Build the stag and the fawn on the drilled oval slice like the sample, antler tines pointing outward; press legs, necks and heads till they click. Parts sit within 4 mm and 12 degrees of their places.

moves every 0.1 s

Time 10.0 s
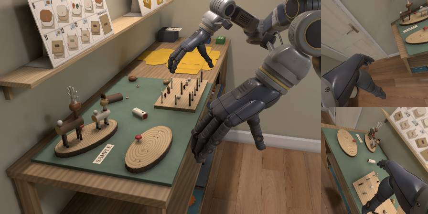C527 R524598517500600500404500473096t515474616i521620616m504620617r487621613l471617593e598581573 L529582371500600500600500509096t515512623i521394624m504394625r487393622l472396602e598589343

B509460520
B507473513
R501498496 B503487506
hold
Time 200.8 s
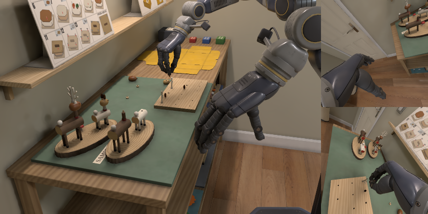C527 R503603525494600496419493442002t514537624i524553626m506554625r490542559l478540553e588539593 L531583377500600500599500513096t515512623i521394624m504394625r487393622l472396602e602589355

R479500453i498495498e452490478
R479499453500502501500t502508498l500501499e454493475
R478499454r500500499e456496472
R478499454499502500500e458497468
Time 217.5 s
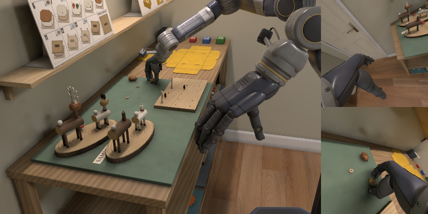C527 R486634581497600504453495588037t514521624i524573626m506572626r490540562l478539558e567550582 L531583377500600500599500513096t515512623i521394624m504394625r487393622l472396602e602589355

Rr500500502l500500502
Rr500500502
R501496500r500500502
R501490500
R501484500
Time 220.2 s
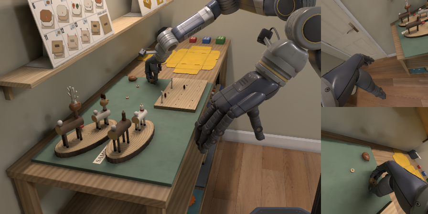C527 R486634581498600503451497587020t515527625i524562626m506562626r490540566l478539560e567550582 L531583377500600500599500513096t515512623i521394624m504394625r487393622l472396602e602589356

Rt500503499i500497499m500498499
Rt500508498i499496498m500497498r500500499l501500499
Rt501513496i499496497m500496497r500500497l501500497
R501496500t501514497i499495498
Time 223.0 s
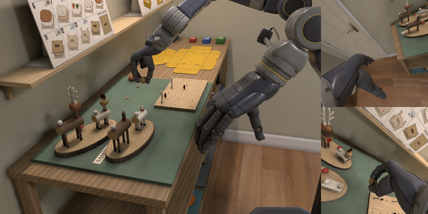C527 R481600498497600502413497549017t516529624i524561625m506561625r490542556l478542551e543532552 L531583377500600500599500513096t515512623i521394624m504394625r487393622l472396602e602589355

R499501453500493501500
R500506462500495500500
R500512474500497500500e493508478
R500515487500498500500e496507487
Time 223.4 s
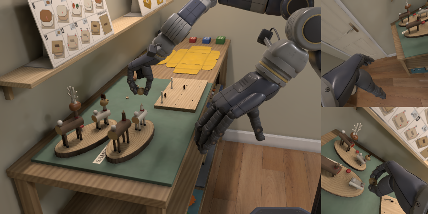C527 R480603481497600502409496542017t516529624i524561625m506561625r490542556l478542551e538536539 L531583377500600500599500513096t515512623i521394624m504394625r487393622l472396602e602589355

R501513496e498507494
R501509500499499501500
hold
hold
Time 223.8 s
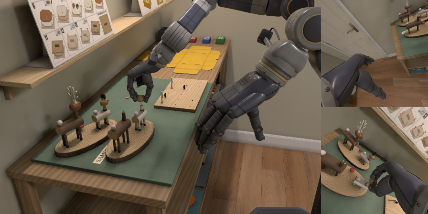C527 R480608479496600502409496541017t516529624i524561625m506561625r490542556l478542551e537538538 L531583377500600500599500513096t515512623i521394624m504394625r487393622l472396602e602589355

hold
hold
hold
R501499502
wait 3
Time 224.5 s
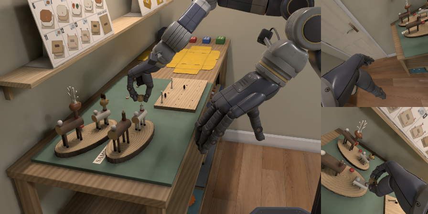C527 R480607480496600502409496541017t516529624i524561625m506561625r490542556l478542551e537538538 L531583377500600500599500513096t515512623i521394624m504394625r487393622l472396602e602589355

R502500501500503500500
R502500500500506500500
R502499500500507500500
R502499500500507500500
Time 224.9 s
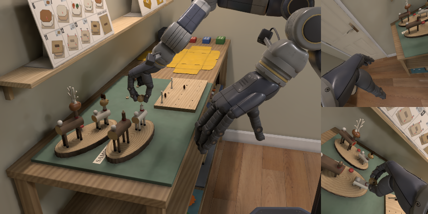C527 R480607479496600502412496547017t516529624i524561625m506561625r490542556l478542551e537539536 L531583377500600500599500513096t515512623i521394624m504394625r487393622l472396602e602589355

R502499500500507500500
R502500500500505500500
R502501500
R501502501
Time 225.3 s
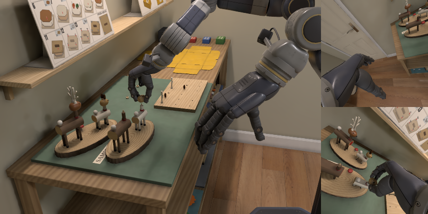C527 R480608479497600502416496553017t516529624i524561625m506561625r490542556l478542551e536539534 L531583377500600500599500513096t515512623i521394624m504394625r487393622l472396602e602589355

R500503502
R500503503
R500503503
R501503503
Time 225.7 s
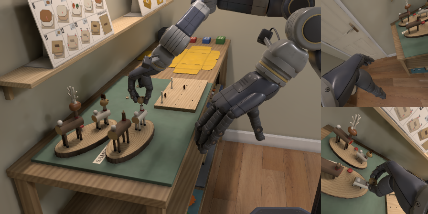C527 R480609480497600502416496553017t516529624i524561625m506561625r490542556l478542551e536540534 L531583377500600500599500513096t515512623i521394624m504394625r487393622l472396602e602589355

R501502502
R501502500
hold
hold
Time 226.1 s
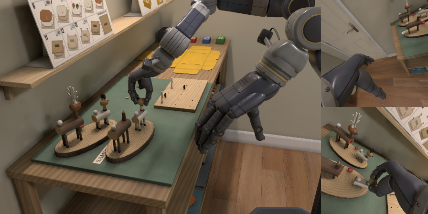C527 R480611480497600502415496553017t516529624i524561625m506561625r490542556l478542551e536541534 L531583377500600500599500513096t515512623i521394624m504394625r487393622l472396602e602589355

hold
hold
R501499501500498500500
R501499501500496500500
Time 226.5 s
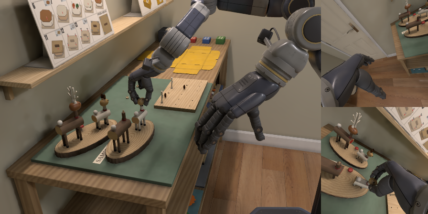C527 R480610480497600502415496553017t516529624i524561625m506561625r490542556l478542551e536541534 L531583377500600500599500513096t515512623i521394624m504394625r487393622l472396602e602589355

R501499501500494500500e501495504
R501499501499493500500
R501499502499492500500
R501500501500493500500
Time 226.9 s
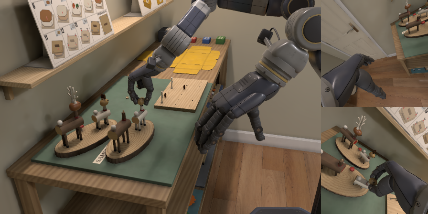C527 R480610480497600501411496545017t516529624i524561625m506561625r490542556l478542551e537539538 L531583377500600500599500513096t515512623i521394624m504394625r487393622l472396602e602589355

R501500501500495500500
R501500501500496500500
hold
hold
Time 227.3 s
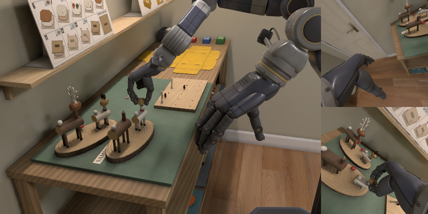C527 R480610480497600502407496537017t516529624i524561625m506561625r490542556l478542551e537539539 L531583377500600500599500513096t515512623i521394624m504394625r487393622l472396602e602589355

Rt500513496r500501500
Rt500510498i499496499m500496499
Rt500503500i500498500m500499500r500501500
Rt501499500i500501500m500501500r500499500
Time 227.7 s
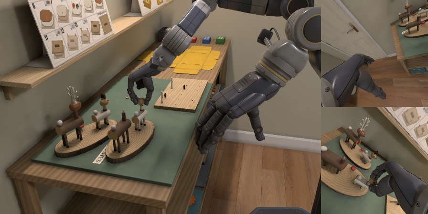C527 R480610480497600501407496538018t515528625i524561626m507561626r490543556l478542551e537539539 L531583377500600500599500513096t515512623i521394624m504394625r487393622l472396602e602589355

Rt501498500i500502500m500502500r500499500
Rt500497499i500503499m500503499
Rt500496500i500504500m500504500
Rt500489500i500513500m500513500r500499504l500499504
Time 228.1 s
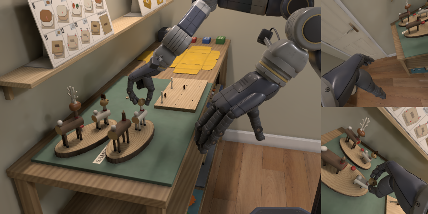C527 R480610480497600501407496538024t515525624i525564625m507564625r490542556l478542551e537539539 L531583377500600500599500513096t515512623i521394624m504394625r487393622l472396602e602589355

Rt500490500i499514500m500514500l500499503
Rr500499507l501498506
Rr500499505l500500503
Rr500499504l500500503
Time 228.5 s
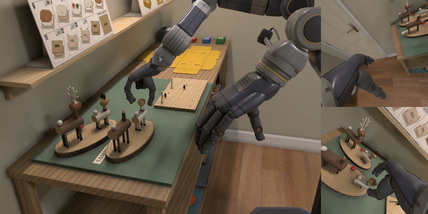C527 R480610480497600501407496538048t515515624i524578625m507578625r490540563l478540556e537539539 L531583377500600500599500513096t515512623i521394624m504394625r487393622l472396602e602589355

Rr500500502l500500502
Rr500500502
hold
R501498501t500501500l501500501
R501493501
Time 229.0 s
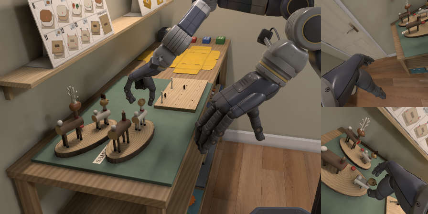C527 R480610480497600501407496538048t515515624i524578625m507578625r490540566l478540558e538539539 L531583377500600500599500513096t515512623i521394624m504394625r487393622l472396602e602589355

R501486501
R502478503l500499501
R502473507500501500500e503486505
R501478517500502500500e505487512
